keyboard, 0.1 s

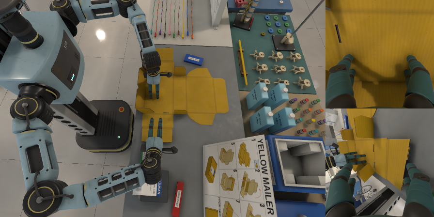R -36 743 198, 3 66 75, -2 75 -66, 112, tips 19 -66 131, 19 66 132, -19 65 131, -19 -66 131. L -50 811 483, 1 100 0, -3 0 -100, 112, tips 18 66 131, 19 -66 131, -19 -66 131, -19 66 131. Base. Camera 825, -1 92 40, 100 1 0

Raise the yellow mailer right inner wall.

R> f1 w5 L> x11
